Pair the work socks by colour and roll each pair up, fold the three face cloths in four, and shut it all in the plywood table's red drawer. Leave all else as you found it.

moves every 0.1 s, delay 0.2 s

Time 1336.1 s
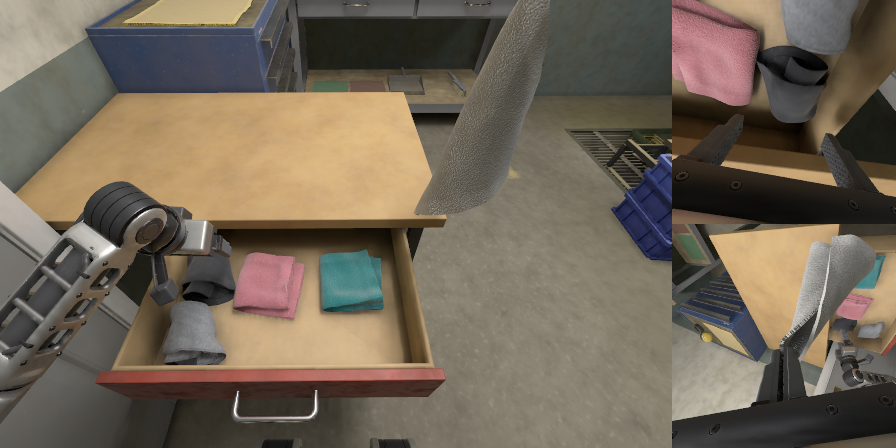C549 R549514336448570549501557418002e619516268 L437611328493590544400494498093e403589250 E500549

L503483496
L501494499502500499497
hold
L500500500500500500500
hold
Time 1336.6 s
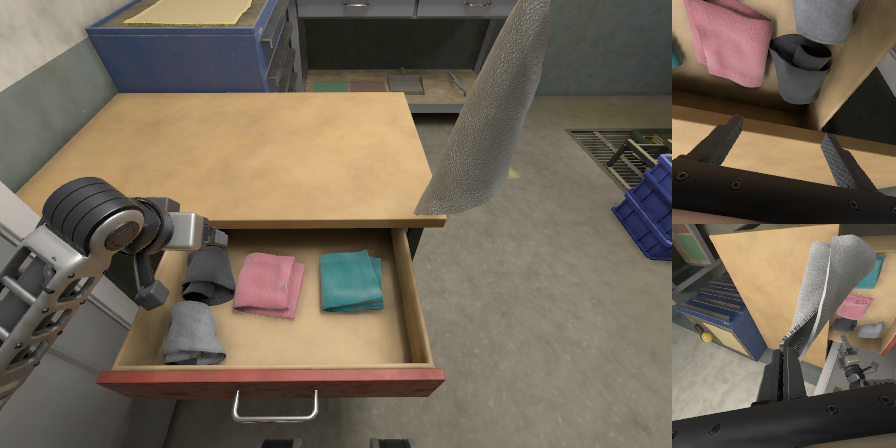C549 R549514336448570549501557418002e619516268 L439602326496585553400497497093e402589248 E500549

hold
hold
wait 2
R498501501500498494500 L509493501505504498496
R496502502501496487500 L519486502510508496490
R495502502501495484500 L523484502512509496500
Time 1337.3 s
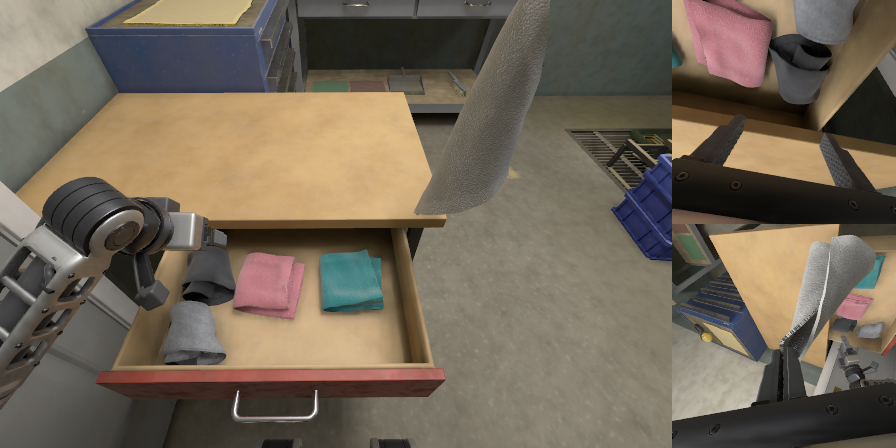C549 R549514336448570549501557418002e619516268 L439602326496585553400496498090e401589248 E500549

R496502502501494484500 L523484502513509496496
R496502503501494485500 L523483502513509496500
R496502503501495485500 L523483502513509496494
R496501503501495485500 L523483502512509495500
R496501503502495485500 L524484501512509495500
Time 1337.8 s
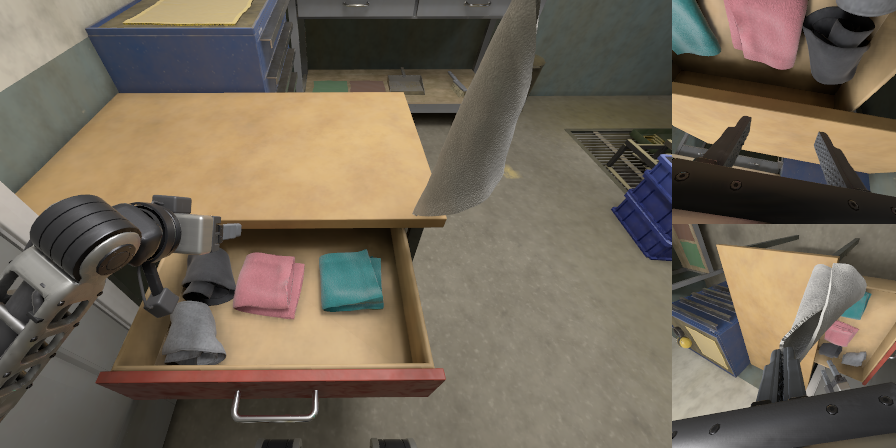C549 R547515337464581546524556420002e613511275 L451593327511571569401502513076e402590244 E500549

R495501502502495485500 L527485500512508496500
R496501502501495485500 L530487499512508496495
R496501503501494484500e486486507 L531489498511508496500
R496501504501494484500 L532489497511508496500
R496500503501495485500 L532488497511508496500
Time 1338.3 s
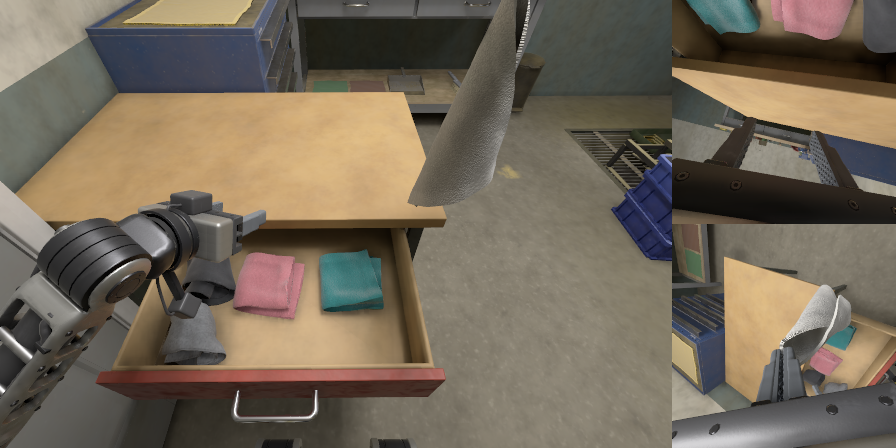C549 R545515339484587546546548425002e606505281 L465585328527553580405505529065e404592241 E500549

R496501503501495485500 L532489497511508496495
R496501503501495485500 L531489497511508496500
R496500503501495485500e486487503 L532489497511507496500
R496500503501494484500e485481499 L538489494509506497500
R496500503502494483500e484480498 L543490491506505498500
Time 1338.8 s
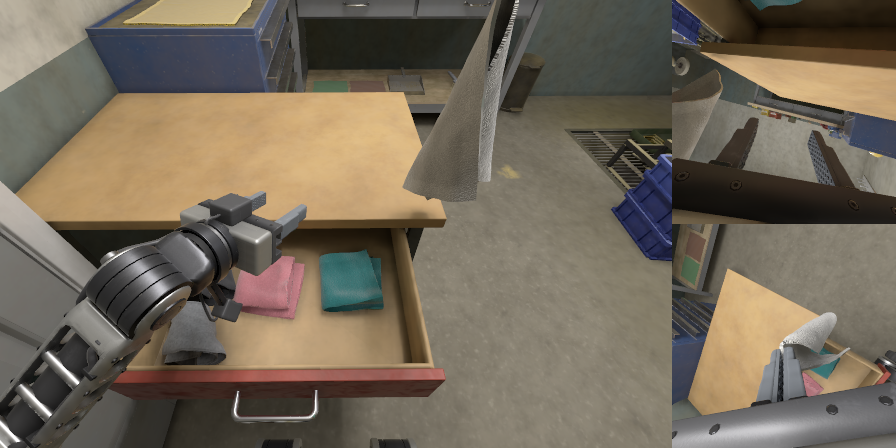C549 R542516341505588547565533431002e597499285 L482579327543533584410504544060e411597239 E500549

R495499504502494483500e483480498 L546490489505504498500
R495499504501494483500e481480497 L546491489505504498500
R495499504501494483500e481482497 L546490489506504498500
R495499504501494484500e482487499 L543491490505504498500
R497499502501496490500 L527494493503503499500
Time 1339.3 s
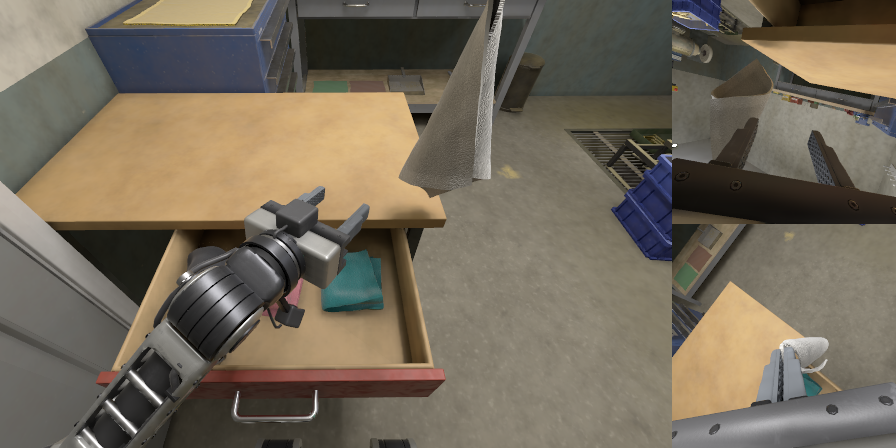C549 R540516343526582551579512440002e588489284 L505574322551520583415501552060e429603240 E500549

hold
hold
hold
L500500500
hold
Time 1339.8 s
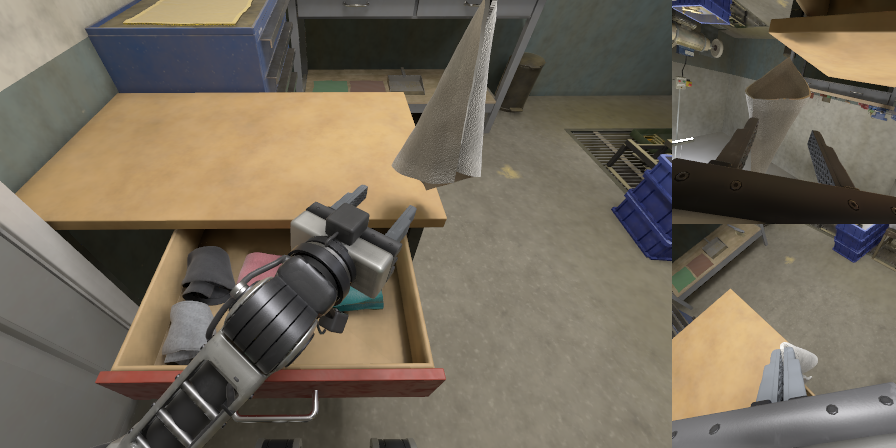C549 R539515343535577554583500444002e584485284 L517571319555515582417500556060e438604241 E500549

hold
hold
hold
hold
hold
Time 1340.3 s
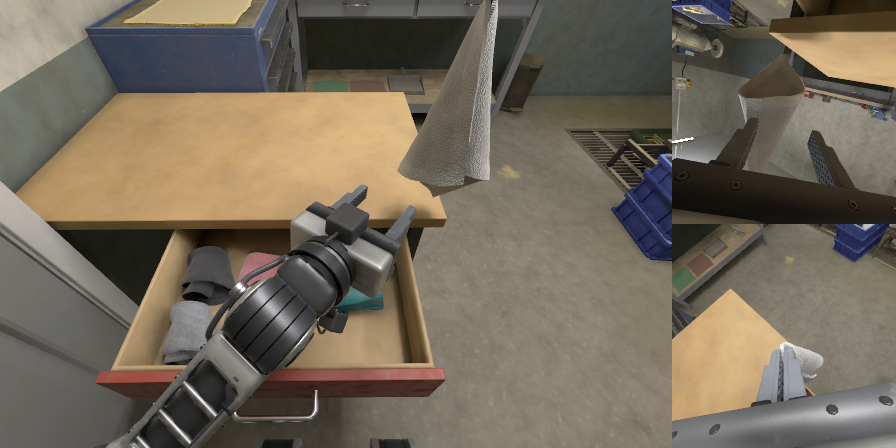C549 R539515343535577554583501444002e584485284 L517571319555515582417500556060e438604241 E500549

hold
hold
hold
hold
hold
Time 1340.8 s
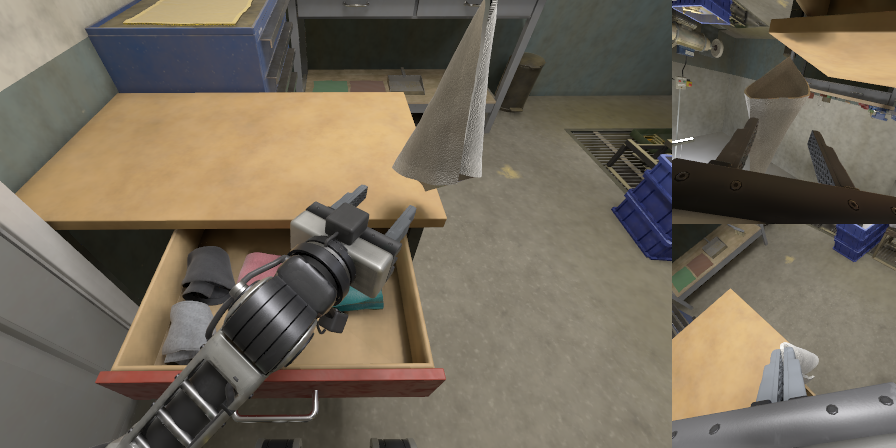C549 R539515343535577554583501444002e584485284 L517571319555515582417500556060e438604241 E500549

hold
hold
hold
hold
hold
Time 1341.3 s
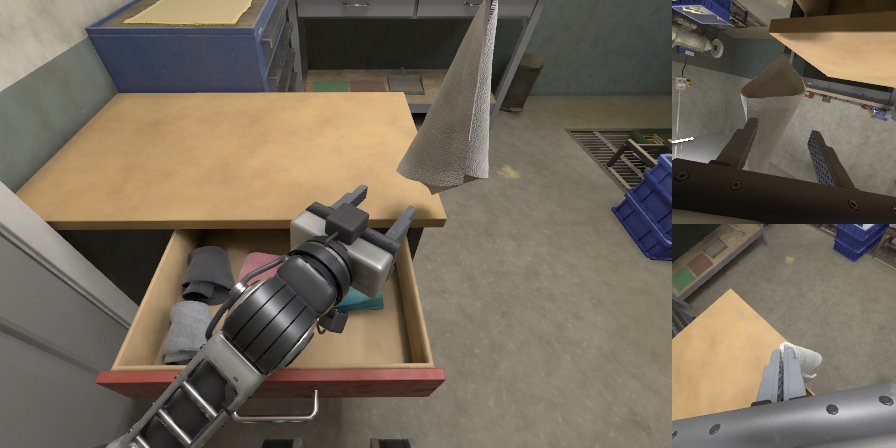C549 R539515343535577554583501444002e584485284 L517571319555515582417500556060e438604241 E500549

hold
hold
hold
hold
hold
